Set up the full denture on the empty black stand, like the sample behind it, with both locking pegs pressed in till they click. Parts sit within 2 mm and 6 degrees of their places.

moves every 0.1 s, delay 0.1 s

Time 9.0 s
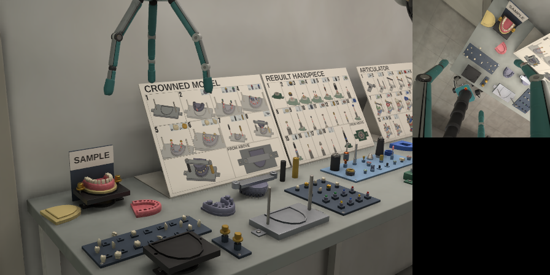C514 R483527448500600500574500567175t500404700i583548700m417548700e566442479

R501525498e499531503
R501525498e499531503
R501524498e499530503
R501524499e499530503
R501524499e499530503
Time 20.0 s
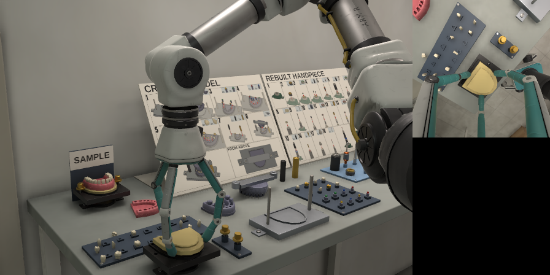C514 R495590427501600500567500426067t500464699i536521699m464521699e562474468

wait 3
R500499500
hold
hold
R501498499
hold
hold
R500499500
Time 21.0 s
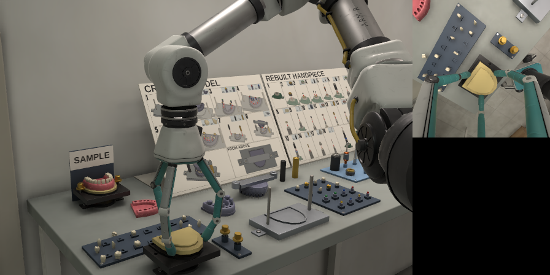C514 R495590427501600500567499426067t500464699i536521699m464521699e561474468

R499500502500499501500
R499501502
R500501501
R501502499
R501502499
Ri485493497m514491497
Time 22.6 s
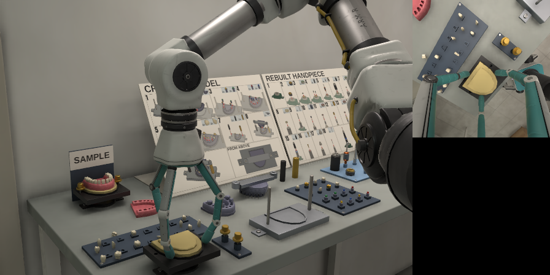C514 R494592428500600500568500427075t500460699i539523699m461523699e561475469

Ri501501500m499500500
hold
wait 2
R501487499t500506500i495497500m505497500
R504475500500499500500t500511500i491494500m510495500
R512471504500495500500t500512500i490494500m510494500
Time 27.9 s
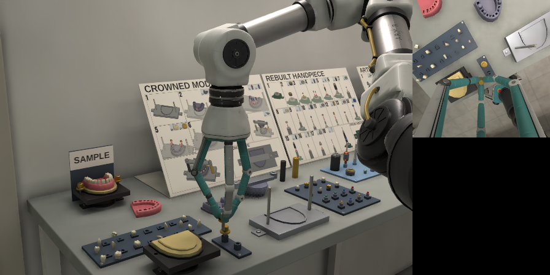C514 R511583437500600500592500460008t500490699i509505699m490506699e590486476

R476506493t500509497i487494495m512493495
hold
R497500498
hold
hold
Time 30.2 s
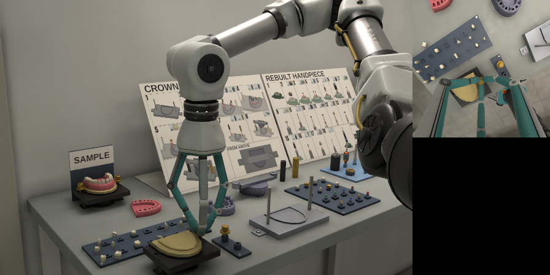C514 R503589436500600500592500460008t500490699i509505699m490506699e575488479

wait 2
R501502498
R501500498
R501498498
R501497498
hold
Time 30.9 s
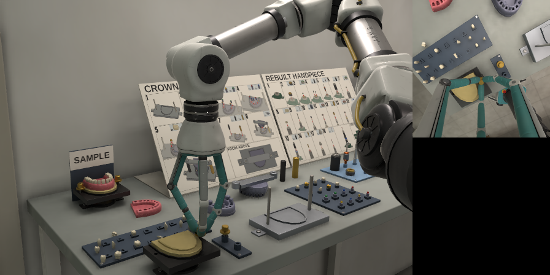C514 R503589436500600500592500460008t500490699i509505699m490506699e575488479

R501497498
hold
Ri482492493m516490492
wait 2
Rt500506498i491496497m508495497
Rt500501500i499500500m500500501
Rt500499500i501501500m499501500
Rt500499500i501501500m499501500
Rt500498499i501501499m498501499
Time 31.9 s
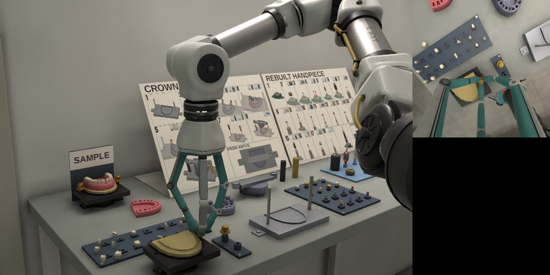C514 R503589436500600500592500460011t500489699i510506700m489506699e575488479

Rt500498500i502501500m497501500
Rt500494500i505503500m496502500
hold
hold
Rm499501501
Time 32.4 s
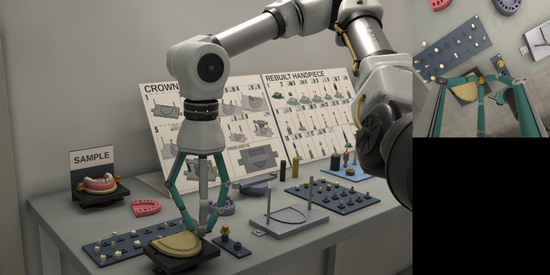C514 R503589435500600500592500460023t500482699i516509700m485508699e575488479

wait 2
R502488500500496500500
R504479502500491500500
R509478508500478500500
R515485513500465500500
R519493517500454500500e530524511
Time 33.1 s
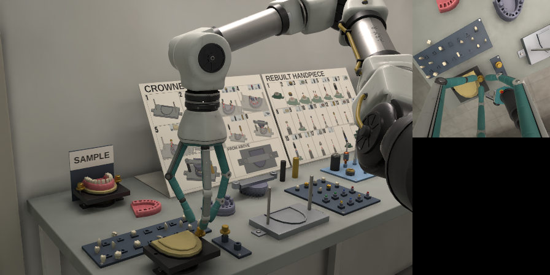C514 R504584437500600500595500469024t500482699i516509700m484509700e579488479

R521497518500449500500
R521499518500448500500
R520502517500450500500
R516510514500460500500
R512517509501472500500
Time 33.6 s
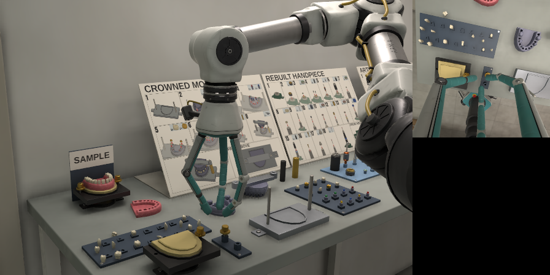C514 R512583444500600499593501537024t500482699i516509700m484509700e592497483

R507515504501485499500
R503508501501493500500
hold
R501499499
R501499499500500500500
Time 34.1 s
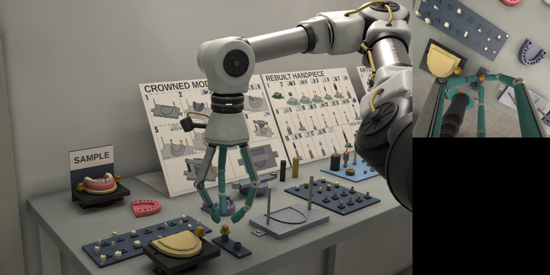C514 R515588447500600500580500560024t500482699i516509700m484509700e595501483

hold
hold
R501505499
R501511498
R501515498
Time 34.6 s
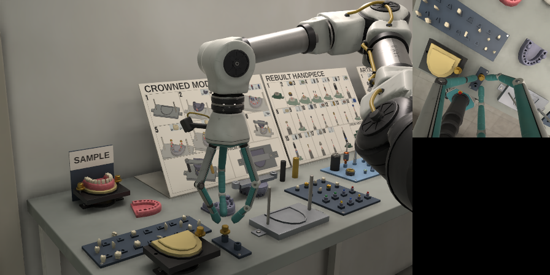C514 R515588447500600500580500560024t500482699i516509700m484509700e595501484

R501514498
R501509499
hold
R501501499
hold
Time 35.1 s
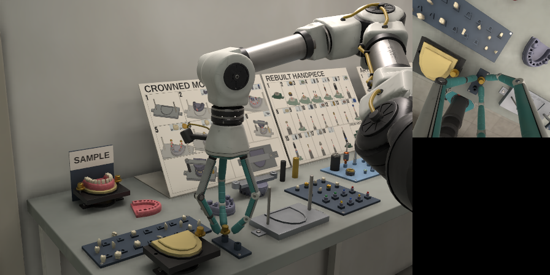C514 R515594447500600500580500560024t500482699i516509700m484509700e594502484

hold
hold
Rt500504501i495497500m505497500
hold
Rt500505500i495497500m505497500
Rt500506500i495497500m505497500
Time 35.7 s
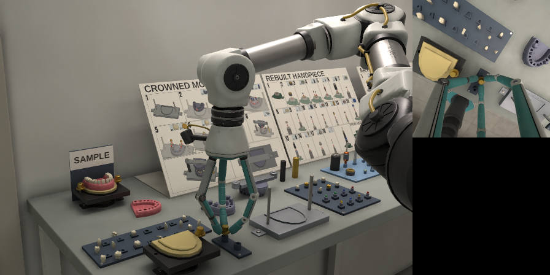C514 R515594447500600500580500560015t500485700i512507700m488507700e594502484

Rt500506500i495497500m505497500
Rt500502499i497499499m503498499
Rt500506497i491495496m509494496
Rt500508496i488493494m512493494
Rt500510497i487493495m513492495
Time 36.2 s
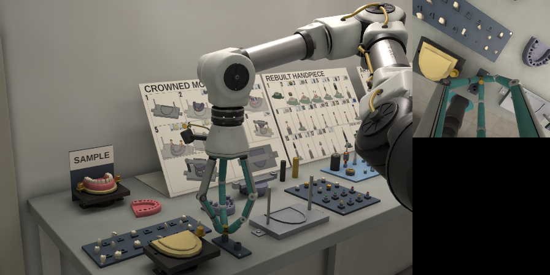C514 R515594447500600500580500560009t500489699i509505700m491505700e594502484

Rt500510496i487492494m514492494
Rt500511497i485491494m515491494
Rt500512496i484490493m517490493
Rt500513496i482489492m518489492
hold
R501497498
R500490498
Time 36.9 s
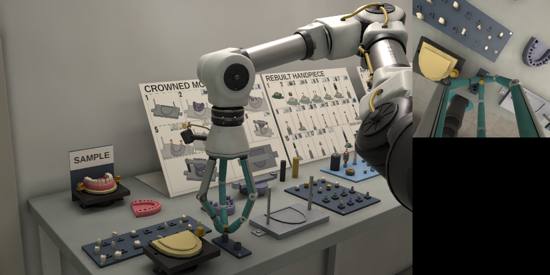C514 R515594447500600500580500560008t500490699i509505699m491505700e593502484

R500481498
R500472498
R498468497
R490471490
R479478481
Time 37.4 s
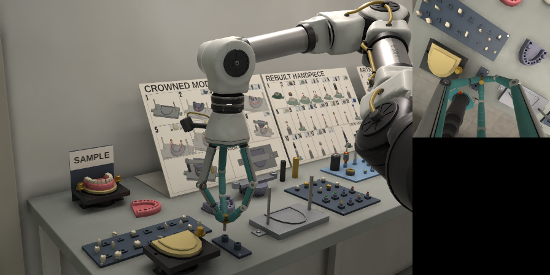C514 R515586446500600500580500560008t500490699i509505699m491505700e595500483

R467488471
R460495465e431528516
R460498466e433525511
R465498469e447499498
R468499471e461469484
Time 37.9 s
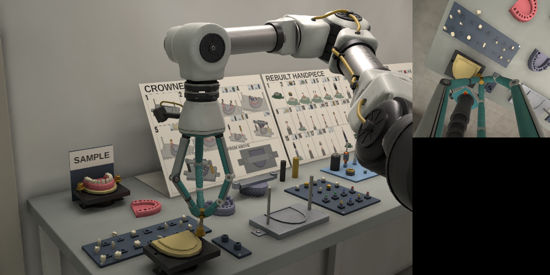C514 R502581437501600500580499560009t500491699i510507699m492507700e574506488

R466499470e462453474
R462499466
R466505470
R478513480
R491513491
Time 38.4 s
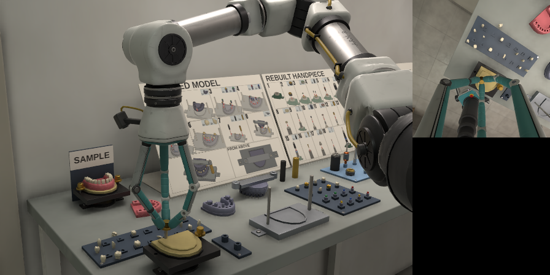C514 R487582424501600501580499560008t500490699i510506700m492506700e554489478

R498508497
Rt500513495i481489492m517490493
R501500499
hold
hold
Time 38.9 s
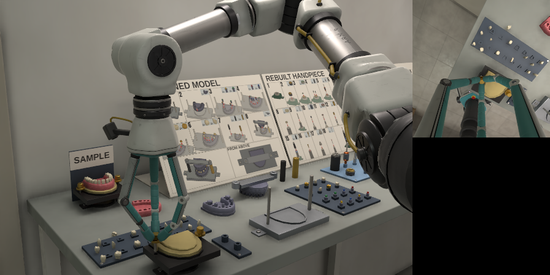C514 R484585422500600500580500560007t500491699i510505700m492506700e551489476

R501500499i481490492m518490492
R500502498
R500503498
R500504498
R501505499
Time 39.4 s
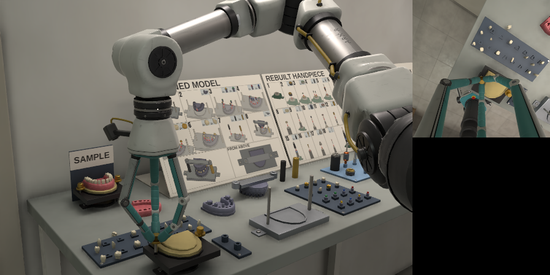C514 R484586422500600500580500560007t500491699i510506700m492506700e551489476

R501506499
R501505499
Ri480490492m519491492
hold
hold
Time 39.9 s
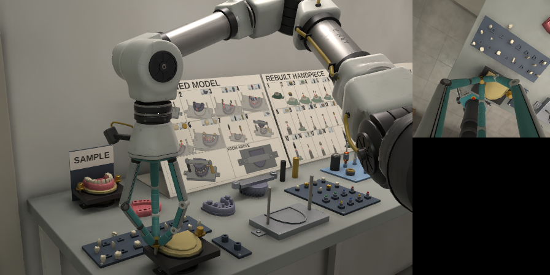C514 R484587422500600500580500560007t500491699i510506700m492506700e550489476

R501504499
R501507499
R501509499
R501511499
hold
Ri481489492m517488492
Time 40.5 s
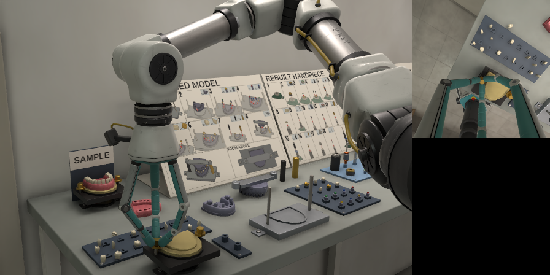C514 R484588422500600500580500560008t500492698i510506699m492507699e550489476

hold
hold
R501503499
R501501499
R501499500
R501497499
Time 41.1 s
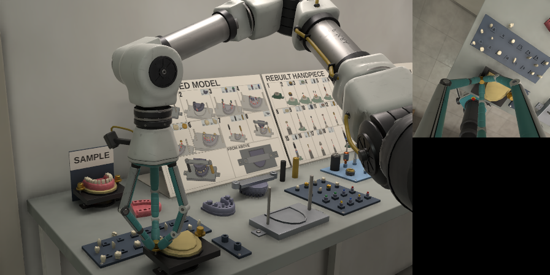C514 R484589421500600500580500560008t500491699i510506699m492506699e549490476

hold
R501497499
hold
hold
Rt500506498i491495497m509495497
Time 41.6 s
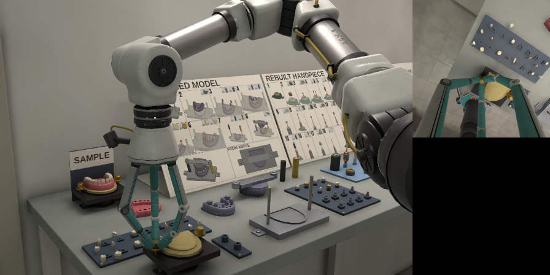C514 R484589422500600500580500560007t500491699i510505699m492506699e550490476

Rt500501500i501500500m501500500
Rt500499500i501501500m499500500
Rt500499500i501501500m499501500
Rt500498499i501501499m498501499
Rt500498500i502501500
Rt500494500i505503500m495503500
Ri504502500m495502500
Rt500496500
Rm498500500
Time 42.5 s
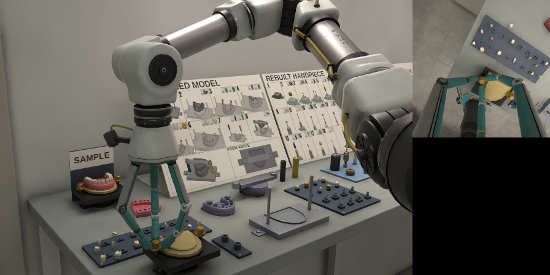C514 R484589422500600500580500560022t500483699i516509699m486509699e550490476

Rt500499500
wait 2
R501486500t500493500i505503500m494503500
R500476504t500488500i510506500m489506500
R497472517t500484500i514508500m486508500
R494479531t500484500i515509500m485509500
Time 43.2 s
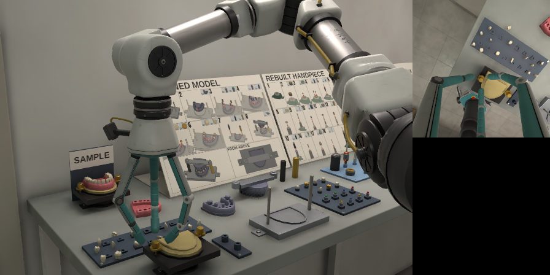C514 R484584422500600500580500560043t500472699i524513699m476514699e551489476

R491489546t500486500i513508500m487507500
R489495556
R488498561501499500500
R488499562
R488499562
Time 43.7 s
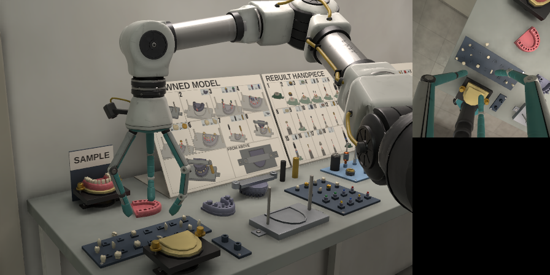C514 R479580443500600499580501560077t500455699i539522699m461522699e559497483

R488499562501499500500
R488499562
R488499562501499500500
R489500561
R489501558
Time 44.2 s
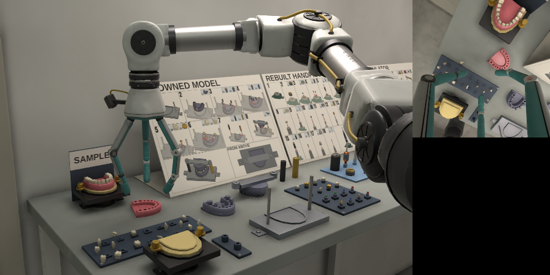C514 R474581470500600499579501561077t500455699i539522699m461522699e562506487

R492509547
R494517534501499500500
R497526518
R499530508
R501524501
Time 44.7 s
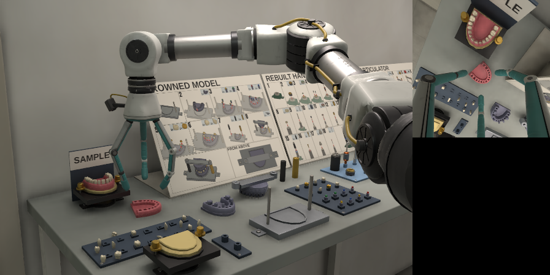C514 R471587486500600499579500562077t500455699i539522699m461522699e561510488

hold
hold
R501499499
hold
hold
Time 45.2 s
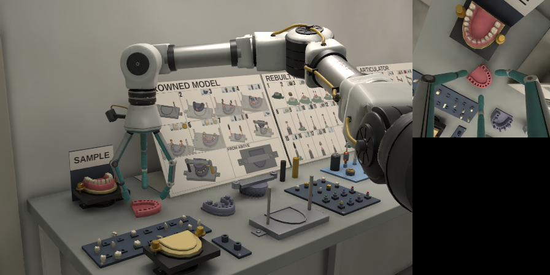C514 R471592487500600500579500562077t500455699i539522699m461522699e560513489

hold
R502505498
R503513498
R503517498
R502516498
R501513499
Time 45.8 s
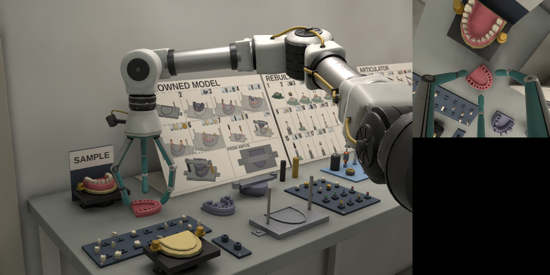C514 R471596487500600500579500562077t500455699i539522699m461522699e560514489

R501511499
R502507499
R502503499
hold
hold
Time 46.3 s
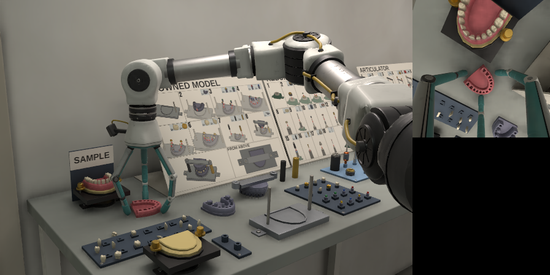C514 R471600486500600500578500562077t500455699i539523699m461522699e560516490

Rt500505500i495497500m505498500
Rt500511500i490494500m510495500
Rt500511500i490494500m510495500
Rt500503500i496498500m504498500
Rt500505499i492495498m508495498
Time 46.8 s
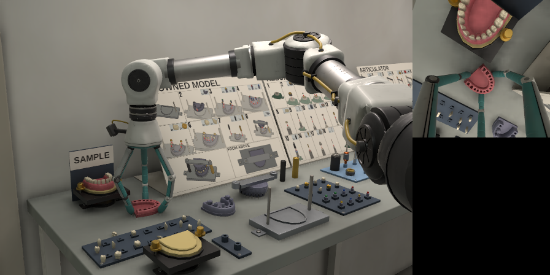C514 R471600486500600500579500562061t500464699i533519700m468519699e560516490

Rt500509498i486492497m514492497
Ri487493497m513492497
hold
hold
R501487499
R502473499
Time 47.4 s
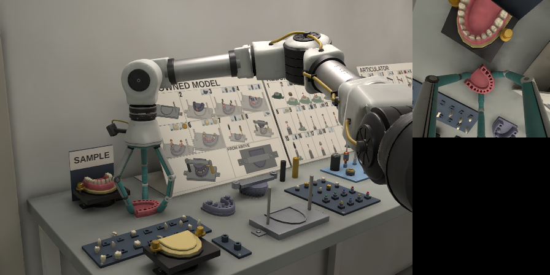C514 R471600486500600500579500562058t500465699i531518699m469518699e560516490

R502462498
R503459496500502500500
R505463490500506500500
R508469482500511500500
R514479468501519500500
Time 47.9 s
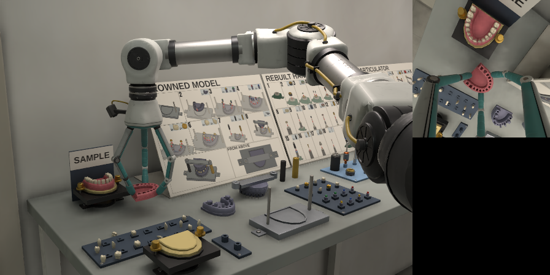C514 R471588486500600500580500560054t500467698i530516699m470516699e561511488

R519488456500527500500
R523494446500533500500
R525497442500536500500
R526498440500537499500
R525498439500538499500
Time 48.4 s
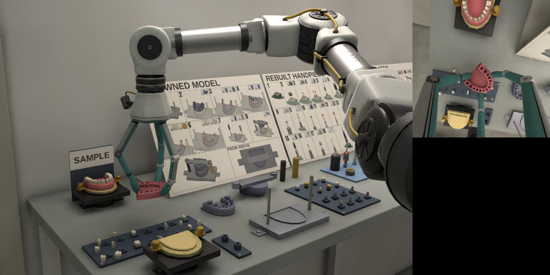C514 R478583468500600500596500527054t500467698i530516699m470516699e566504487

R525499440499538500500
R525499440499538500500
R526498440499538500500
R525499441499537500500
R522505448499532500500
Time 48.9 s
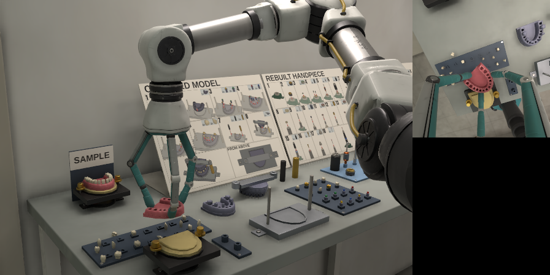C514 R488583443500600501596500473054t500467698i530516699m470516699e567492481

R517510459499526500500
R511509475499516500500
R505505488499508500500
hold
Rt500506499m510493498
